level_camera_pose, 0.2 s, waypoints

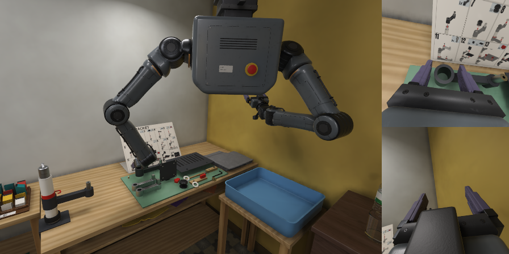R 392 108 1221, -10 -39 92, 99 -6 9, 94. L -312 554 1113, -46 57 68, 83 0 56, 63. Base. Camera 1394, 1 26 97, 100 -2 0
R598527555490461592599494509094 L422638528454557568583500556063 B500500500

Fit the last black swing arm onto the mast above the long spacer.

L422642528
